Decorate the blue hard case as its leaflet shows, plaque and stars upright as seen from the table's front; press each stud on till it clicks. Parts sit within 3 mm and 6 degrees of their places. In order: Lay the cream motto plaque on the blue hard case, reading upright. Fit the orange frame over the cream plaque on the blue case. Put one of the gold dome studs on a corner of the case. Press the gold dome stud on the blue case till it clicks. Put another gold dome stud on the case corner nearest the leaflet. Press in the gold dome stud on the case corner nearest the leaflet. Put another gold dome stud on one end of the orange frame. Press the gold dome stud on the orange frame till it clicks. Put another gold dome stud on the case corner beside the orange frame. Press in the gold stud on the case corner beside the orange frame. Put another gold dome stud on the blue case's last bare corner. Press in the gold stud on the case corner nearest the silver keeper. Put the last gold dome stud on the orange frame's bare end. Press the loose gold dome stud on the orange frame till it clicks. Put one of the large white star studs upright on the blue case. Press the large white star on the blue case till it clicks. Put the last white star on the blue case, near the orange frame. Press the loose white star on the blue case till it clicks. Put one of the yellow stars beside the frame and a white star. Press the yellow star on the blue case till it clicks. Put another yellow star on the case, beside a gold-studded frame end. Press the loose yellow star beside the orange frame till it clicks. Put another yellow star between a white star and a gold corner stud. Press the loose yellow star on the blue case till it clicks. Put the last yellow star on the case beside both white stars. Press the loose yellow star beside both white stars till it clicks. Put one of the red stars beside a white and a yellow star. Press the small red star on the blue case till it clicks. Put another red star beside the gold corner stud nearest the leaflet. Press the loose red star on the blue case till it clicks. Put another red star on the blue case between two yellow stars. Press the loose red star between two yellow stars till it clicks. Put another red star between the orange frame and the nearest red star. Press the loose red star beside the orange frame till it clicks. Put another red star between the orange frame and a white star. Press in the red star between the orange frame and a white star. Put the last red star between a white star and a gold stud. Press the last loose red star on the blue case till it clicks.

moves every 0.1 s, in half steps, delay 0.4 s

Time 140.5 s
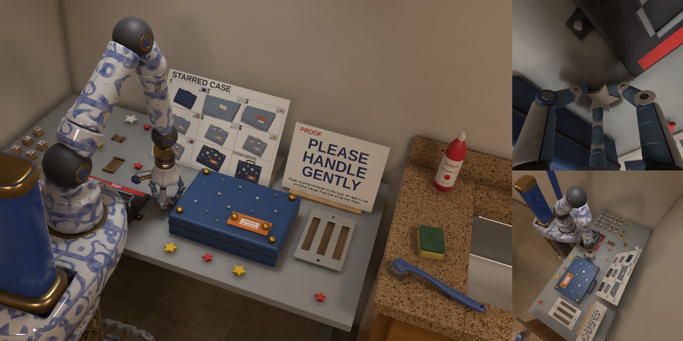C539 R457796572500600500505500600037t500474647i522513647m477514647e441655560

R510424500500492500500t500503499m504497499
R520406497498488501500
R537412492498486501500
R559430488500484500500t500504499
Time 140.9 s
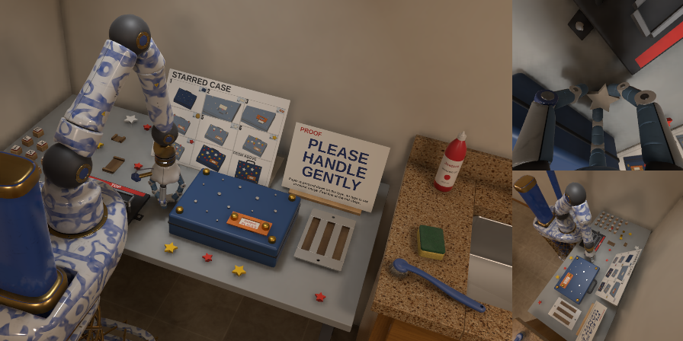C539 R457792572500600500504500600035t500475646i521512647m476514646e439653559

R589454485499480498500m504497498
R608472481497480500500
R613482480498482501500e547518502
R606486480500484500500
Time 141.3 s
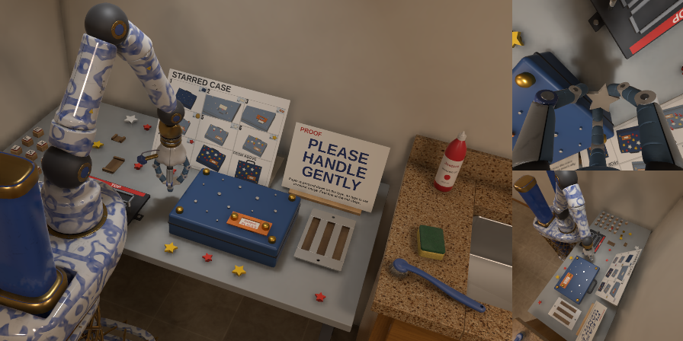C539 R463774571500600501495499600035t500475647i521512647m477514647e429642548

R586500485500488497500
R564516489500492497500
R535526493
R513528498
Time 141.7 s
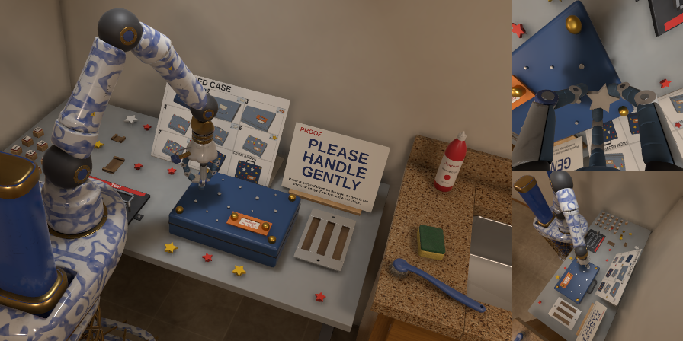C539 R486767567499600500481500598035t500475647i521512647m477514646e436643545

R502518499
R500506500
hold
hold
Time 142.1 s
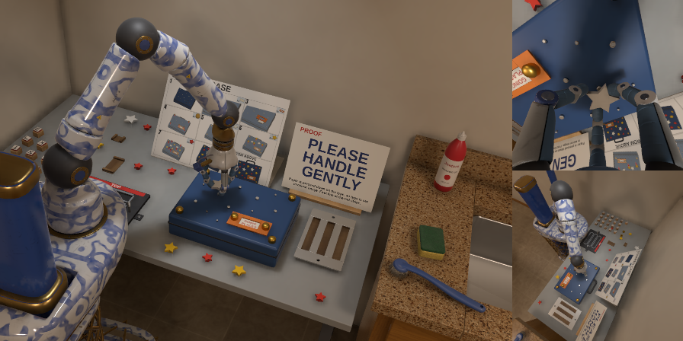C539 R498771564500600500476500597035t500475647i521512647m477514646e446648546

R499502498
R499504496499500498500
R499504496
R499504498
R500504500
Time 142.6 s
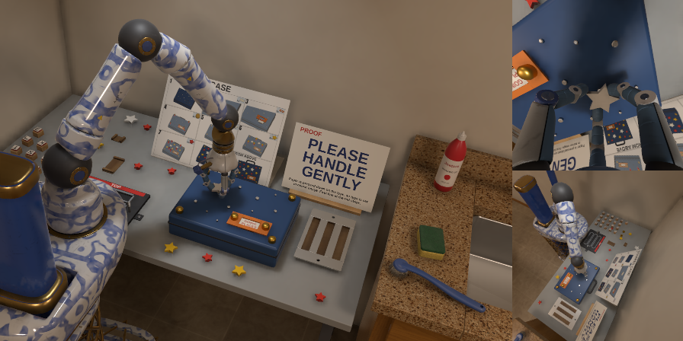C539 R498773564500600500476500597035t500475647i521512647m477514646e447650547

R500506500
R500508500
R500508500
hold
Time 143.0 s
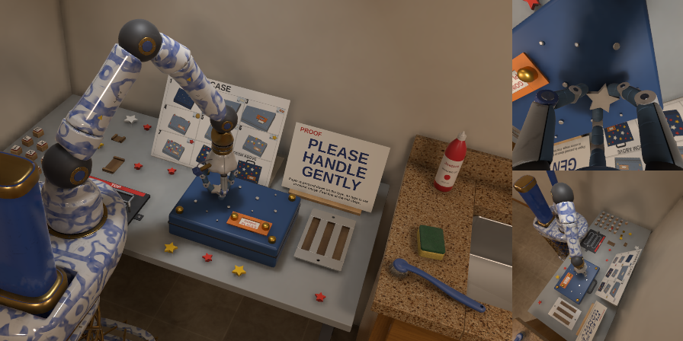C539 R498774563501600499476501597035t500475647i521512647m477514646e447650547

hold
hold
Rt500502499i498498499m502499499
Rt500501500i500500501m501500500
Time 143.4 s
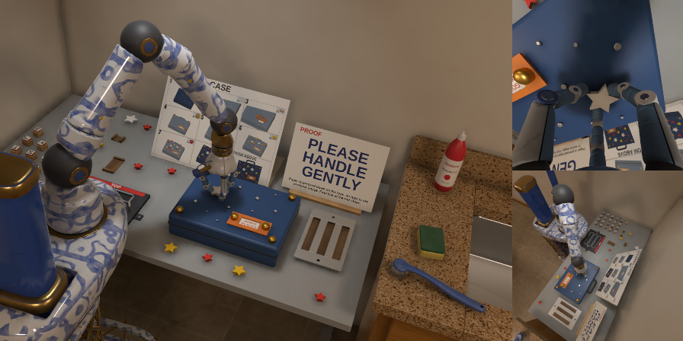C539 R498775563501600499476501597035t500475647i521512647m477514646e448651548

Rt500499500i501501500m499500500
Rt500498500i502501500m498501500
Rt500497500i502501499m498501500
Rt500497500i503501500m497501500
Rt500496500i504502500m497501500
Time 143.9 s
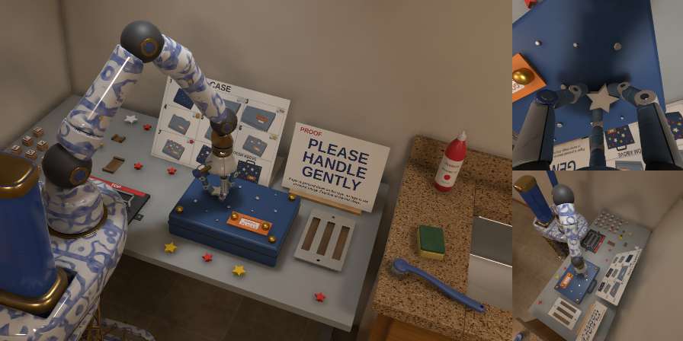C539 R498776564501600499476501597037t500474647i522513647m476514646e448651548

Rm499501500
hold
hold
hold
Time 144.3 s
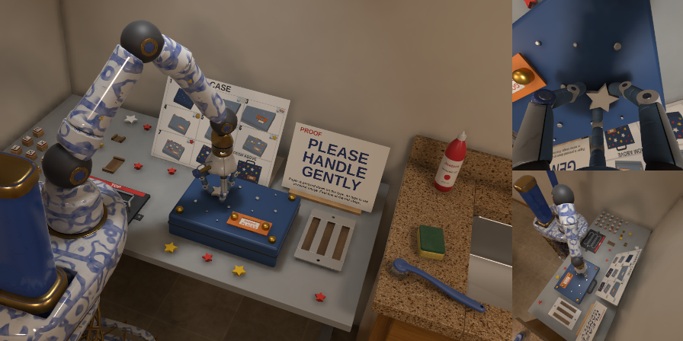C539 R498776564501600499476501597042t500471647i524514647m474515646e448651548

hold
R500492500
R500480500
R492476496
R480482487
R474492485
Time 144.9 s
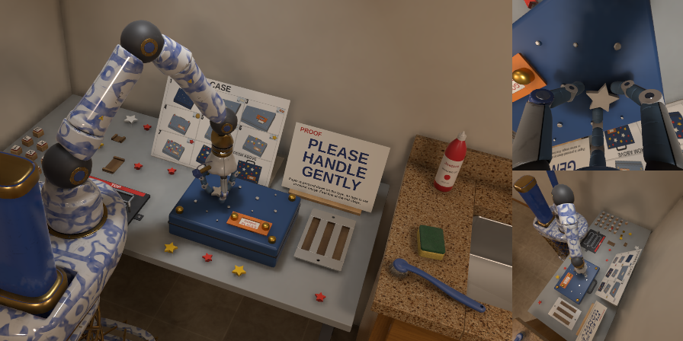C539 R498776564501600499476501597047t500469647i527515647m473516646e448651548

R479502489
R487510492498500501500
R496514498
R501516502
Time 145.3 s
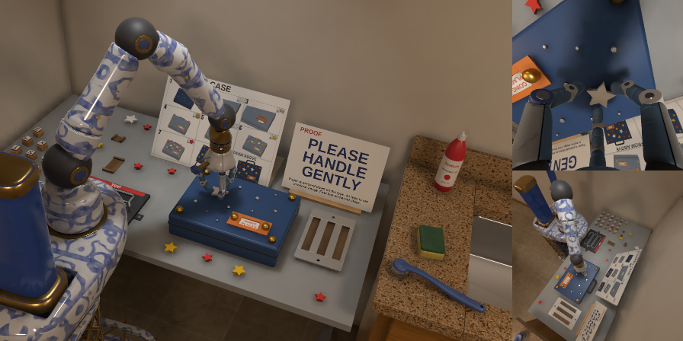C539 R496771562501600499476501597047t500469647i527515647m473516646e445648545

R502516503m499500501
R500518503
Rm496502504
R498514497
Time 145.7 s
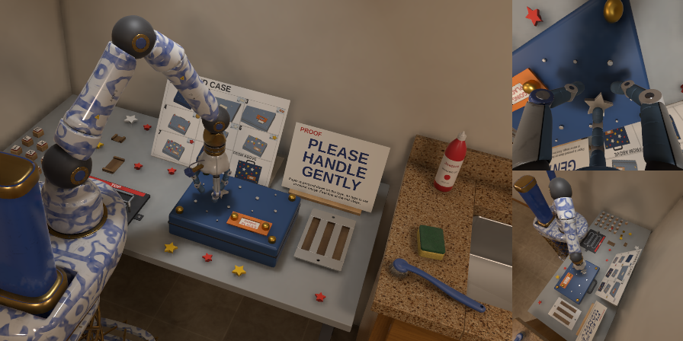C539 R493773561501600499476501597046t500469647i527515647m474516646e444647545

Rm494504505
hold
R497500500m493505505
R500478503m492505506
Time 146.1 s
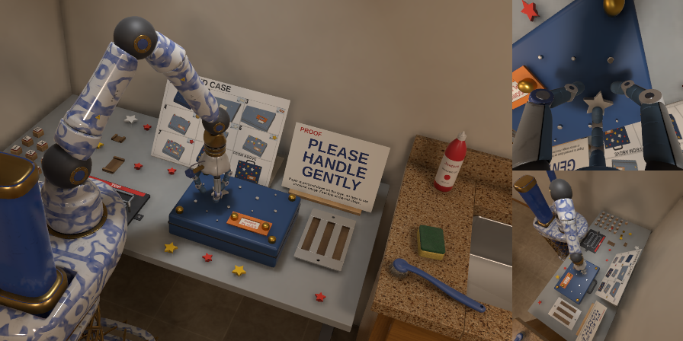C539 R493774562502600500476500597044t500469647i527515647m476513643e445648545

R502460506
R500450503m500501500
R500454500m503498498
R502466499m504498497
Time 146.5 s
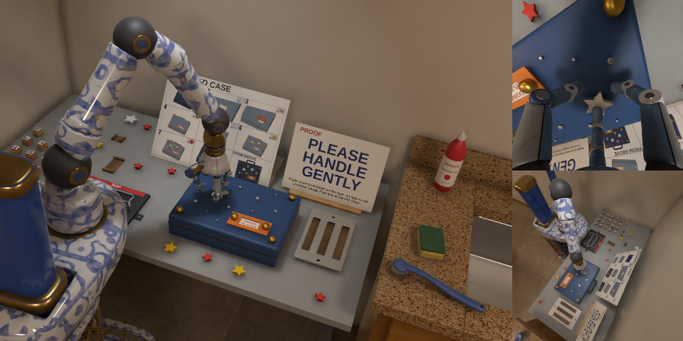C539 R493773561502600500476500597045t500469647i527515647m475514646e444647545

R500480500
R500492500m501499499
hold
hold
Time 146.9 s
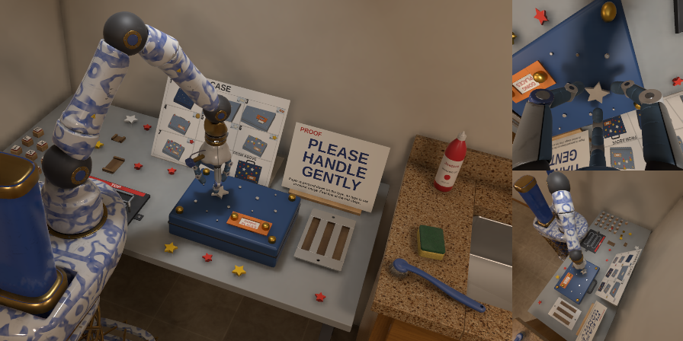C539 R493764562501600499476501597049t500469647i527515647m470517649e439644542

hold
B500501500
B503509500
B509522500
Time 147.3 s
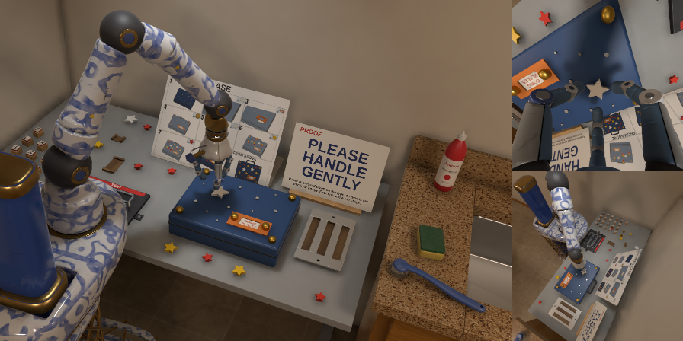C539 R493761562501600499476501597047t500469647i527515647m473516647e438643541

B514535500
B517544500
B518547500
B516544500
B513535500
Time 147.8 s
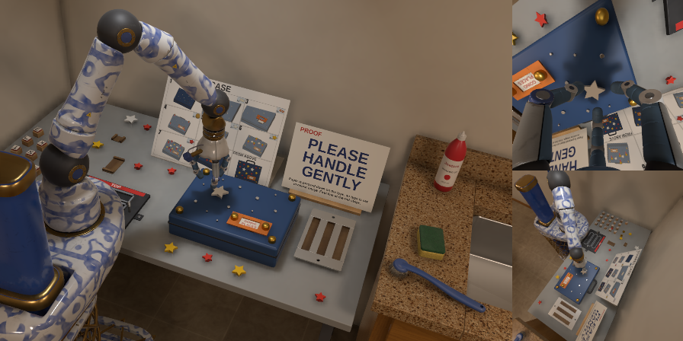C539 R490761564500600499476501597047t500469647i527515647m473516647e434643544

B508521500
hold
hold
hold
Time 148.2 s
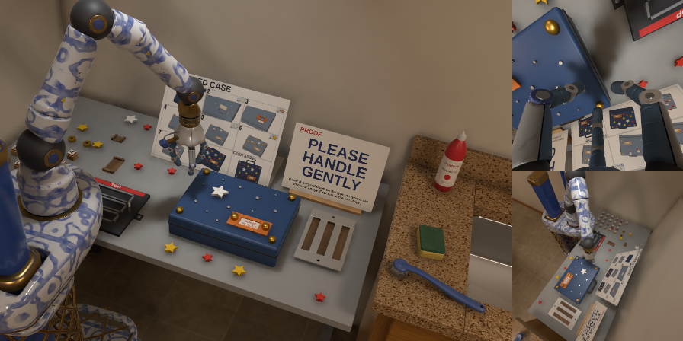C539 R472761577501600499476501597047t500469647i527515647m473516647e417643556

hold
hold
hold
R497478502t500496500i504502500m497502500
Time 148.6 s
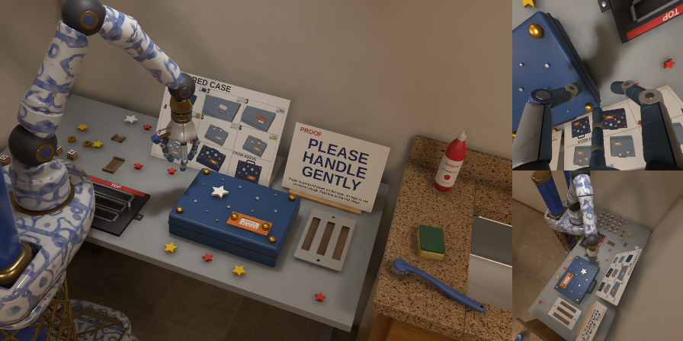C539 R468761580501600499476501597047t500469647i527515647m473516647e413643559

R491460512
R471464535
R452478559
R433496581
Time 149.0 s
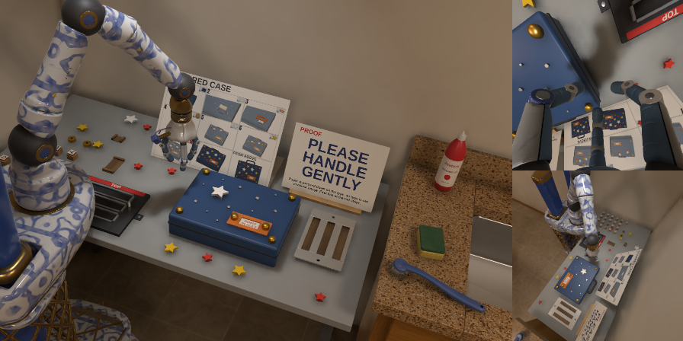C539 R468761580501600499476501597047t500469647i527515647m473516647e413643559

R421512595
R419522602
R420526603
R423528606
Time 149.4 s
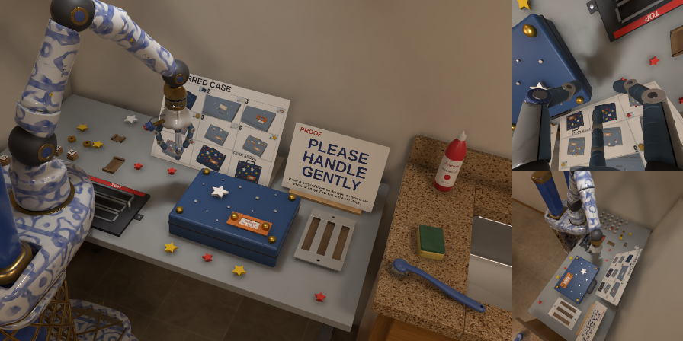C539 R462754588501600499476501597054t500465647i530517647m470517647e407640558

R428528610
R433528611
R439530614504500502500
R444530618
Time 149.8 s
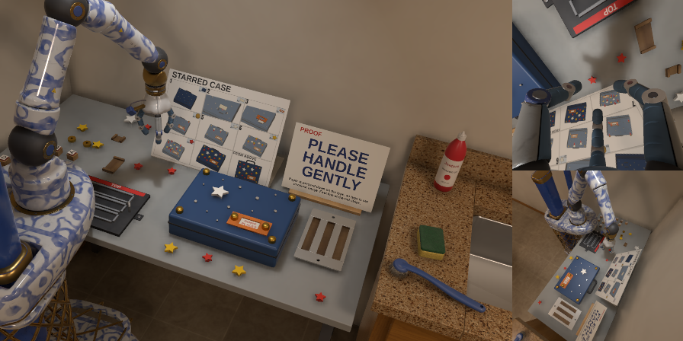C539 R445759610501600498476502597055t500465647i531517647m470518647e401642567

R452530619
R455532622
R458538620
R463550611e486594568
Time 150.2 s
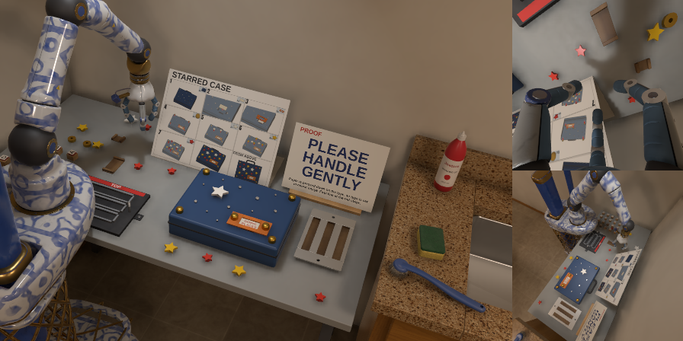C539 R430765635501600499476501597055t500465647i531517647m470518647e397651582

R470560596e490600560
R479566571e497590545
R488566544e501572532
R496554521e504548519
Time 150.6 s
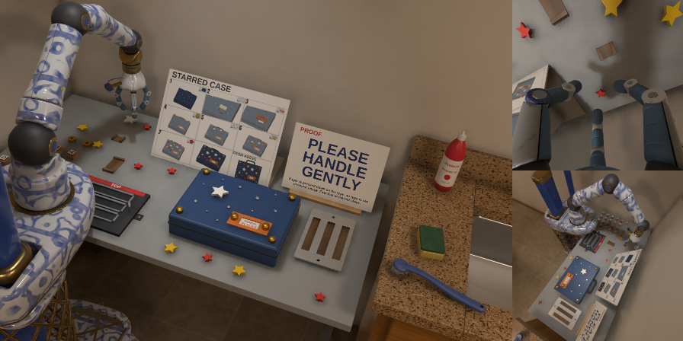C539 R419772661500600499476501597055t500465647i531517647m470518647e394667598

R502540506503500500500e503526508
R504520499
R503506500
hold
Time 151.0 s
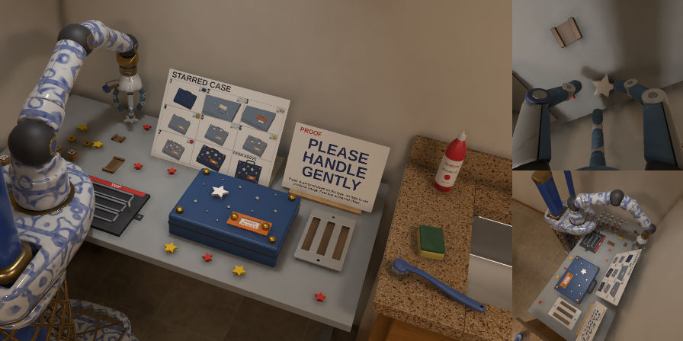C539 R413786678500600499476501597055t500465647i531517647m470518647e392687609

hold
R502508499501502502500t500504500i497499500m503498500
R500518500t500506500i495497500m505497500
R500520500t500506500
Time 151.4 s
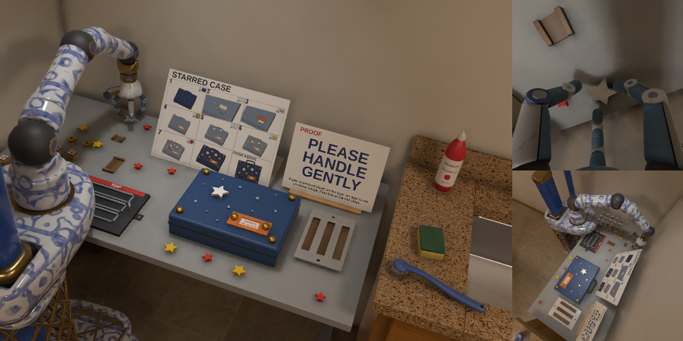C539 R414792678500600500476500597055t500465647i531517647m470518647e393691610

R500516500t500506500i495497500m505497500
R500508500t500506500i495497500m505497500
Rt500506500i495497500m505497500
Rt500506500i495497500m505497500
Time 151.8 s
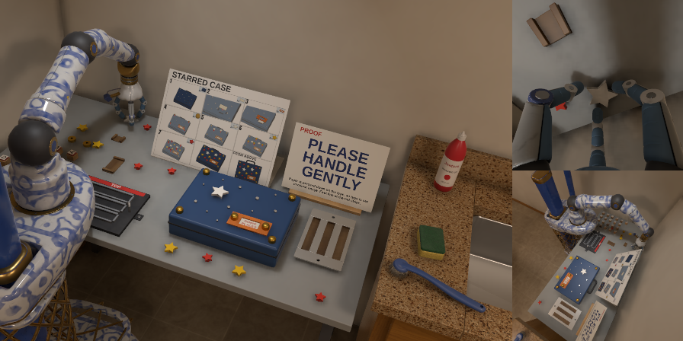C539 R414794679499600500477500597047t500469647i528516647m473516647e393692610

Rt500503499i497498499m503498499
Rt500504498i494497497m506497497
hold
R500496500
R500474497i495497498m504497498
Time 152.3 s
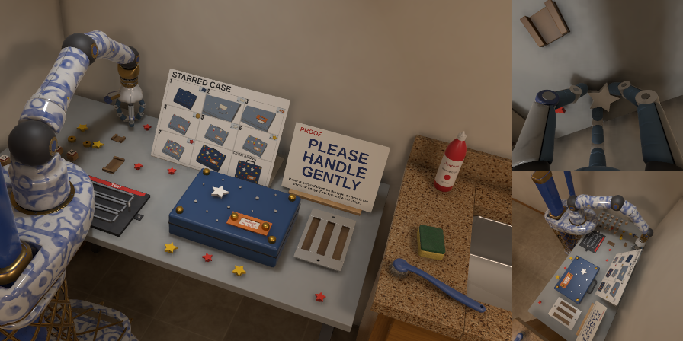C539 R414796679500600500477500597036t500475648i523513648m477513648e393694610

R504452492
R512440463
R524438432
R533444405
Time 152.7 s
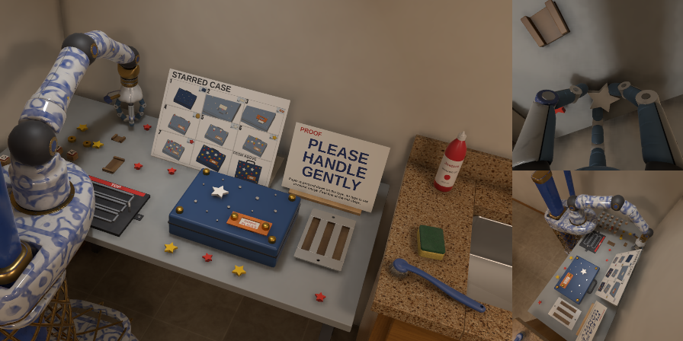C539 R414795678499600500477500597035t500475647i523513646m478513646e393694610

R537454387
R539466380497498500500
R541474376
R543482375
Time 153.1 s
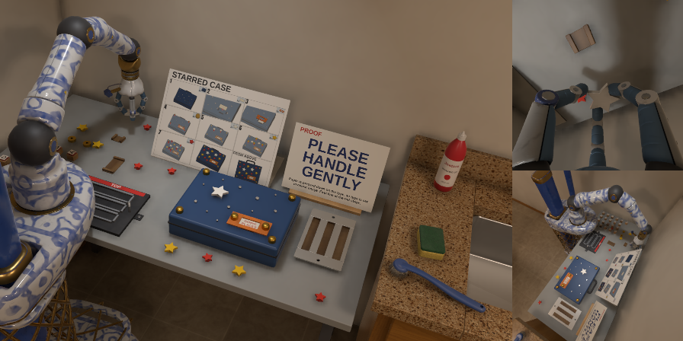C539 R417782668500600501477499597036t500475647i522513646m477513646e393679605

R546484375
R551484379497498500500e518456441
R558486381
R567486386
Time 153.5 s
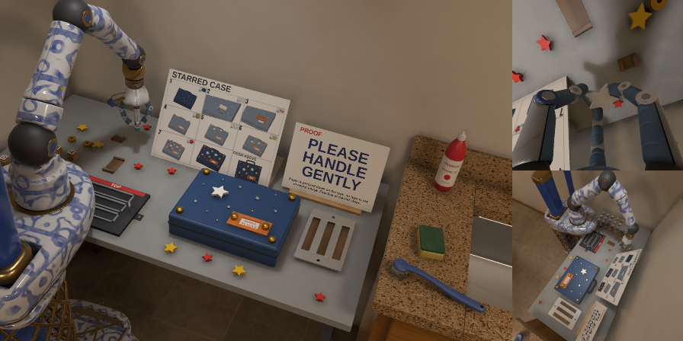C539 R426775641500600501476499597036t500475647i522513646m477513646e397659591

R576486392
R585486400498498501500
R593486407
R600486414t500505498i496496498
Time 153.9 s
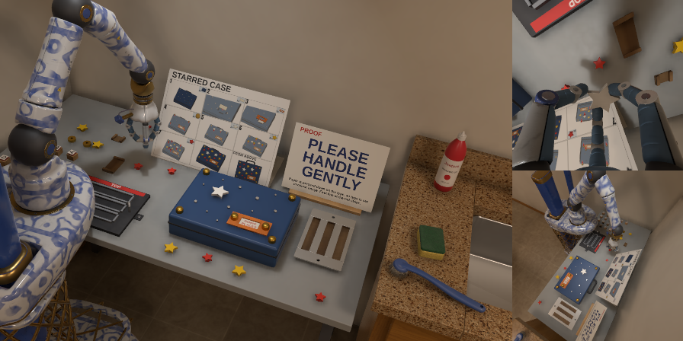C539 R437772615500600501475499597036t500475647i522513646m477513646e402648577

R606486422499498498500
R612486433
R615486440
R619488448
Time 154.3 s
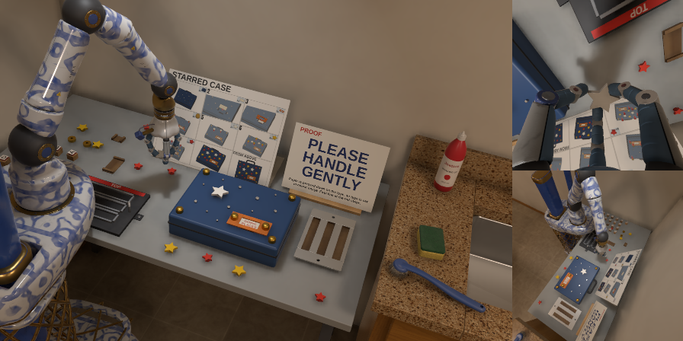C539 R456769593499600501474499597036t500475647i522513646m477513646e411645565

R622490453
R625492456e565548493
R621494458500498497500
R617500459
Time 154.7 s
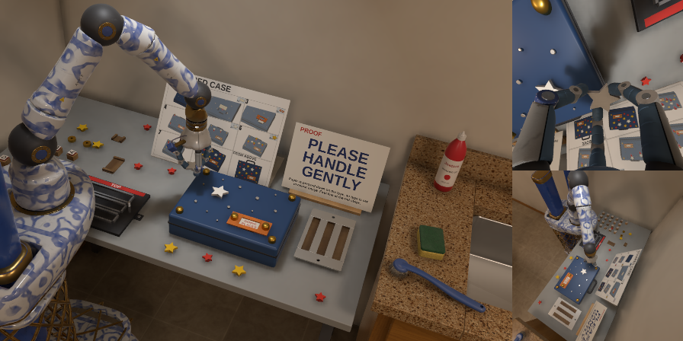C539 R481766578499600500473499596035t500475647i523513646m478513646e423648559

R610508459
R591520468
R567530476
R539534488
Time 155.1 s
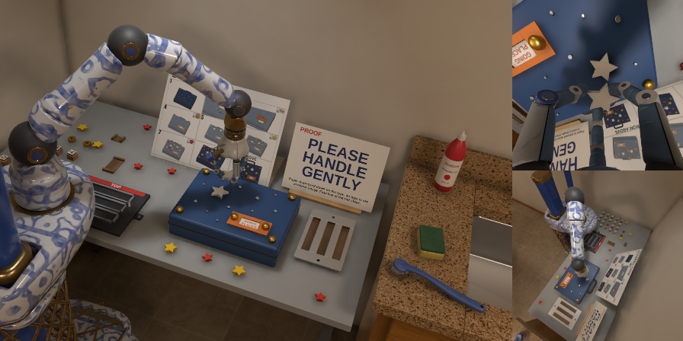C539 R508764568499600500472500596035t500475647i523513646m478513646e438658556

R515532496
R501518502
hold
hold
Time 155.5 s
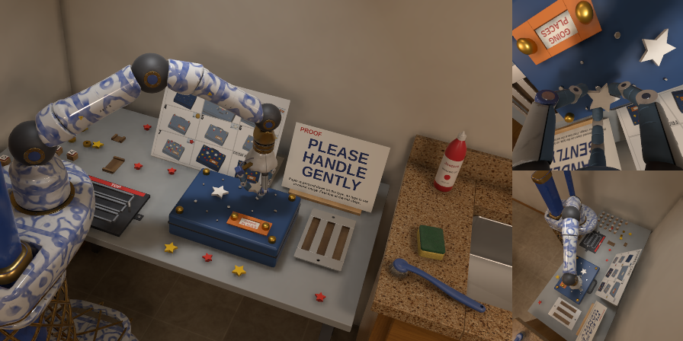C539 R526769561499600500472500596035t500475647i523513646m478513646e452674553

hold
R500500500
hold
R498504501497500500500
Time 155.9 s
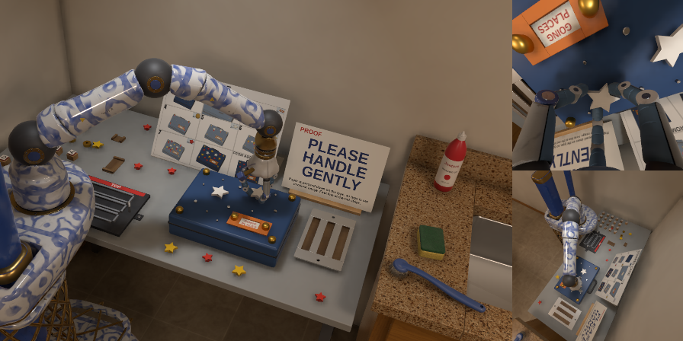C539 R527773561500600500472500596035t500475647i523513646m478513646e454677552

R498506501494502499500
R498508501494502499500
R499508498
R499508498
R500508500
hold
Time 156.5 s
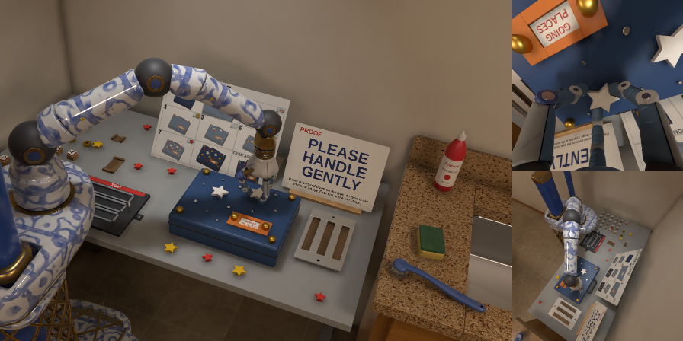C539 R527773561500600498473502596035t500475647i523513646m478513646e453677553

hold
hold
Rt500502499i498499499m502498499
Rt500501500i499500500m501500500
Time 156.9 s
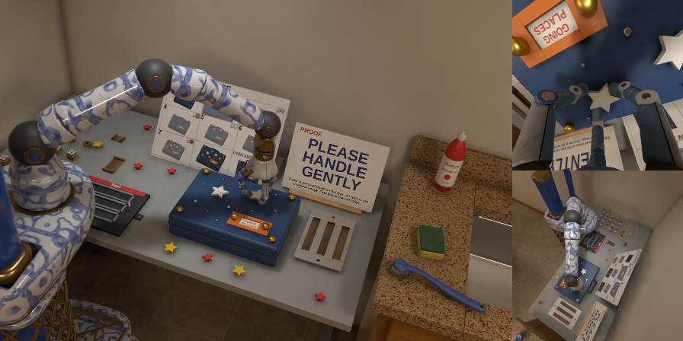C539 R527775561500600497473503596035t500475647i523513646m478513646e454678554

Rt500499500i501500500m499501500
Rt500498500i502501500m498501500
Rt500498500i502501500m498501500
Rt500497500i503501500m497501500
Rt500496500i503501500m497501500
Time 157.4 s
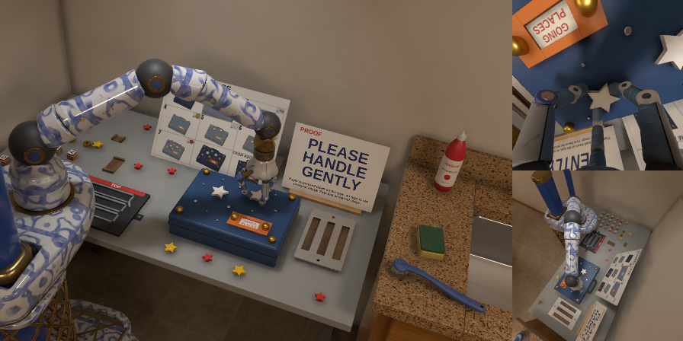C539 R527775561501600497473503596037t500474647i523513647m477513647e454678554

Ri502501500m498501500
Ri501501500
hold
hold
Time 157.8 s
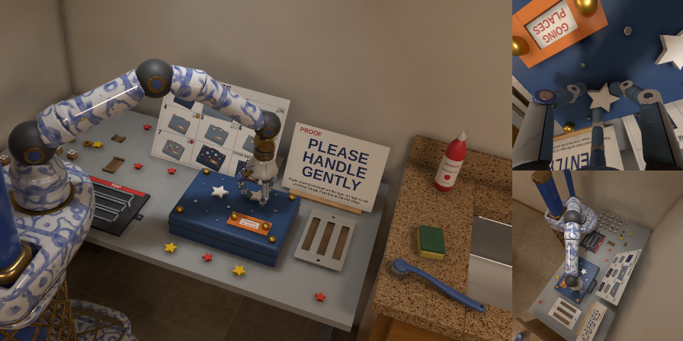C539 R527775561501600497473503596042t500471647i526514647m475515647e454678554

hold
R500492500
R500478500
R492474496
R476482488
R471492485
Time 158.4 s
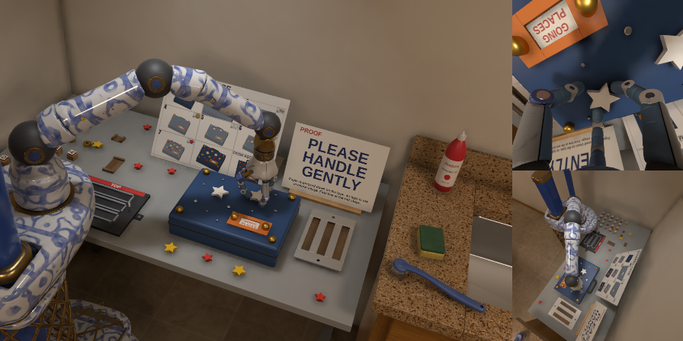C539 R527775561501600497473503596046t500469647i527515647m473515647e454678554

R475500487
R487510492
R496514498
R501516502
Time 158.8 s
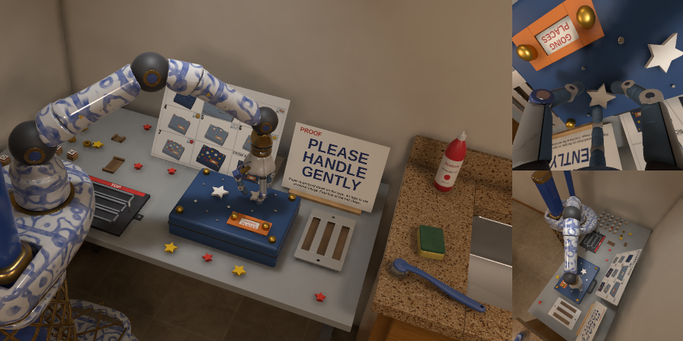C539 R524771559501600497473503596046t500469647i527515647m473515647e451673553

R502516503
R501518502m498501502
Rm496502503
hold
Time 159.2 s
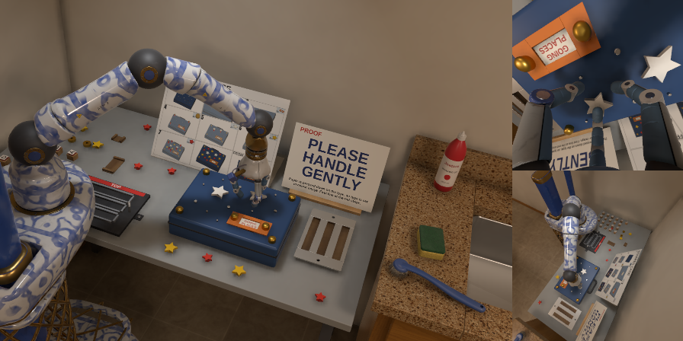C539 R521773558501600497473503596046t500469647i527515647m474515646e450671553

Rm494504504
Rm493504504
R497516500m492505505
R497518500m491505505
R499518498m490506506
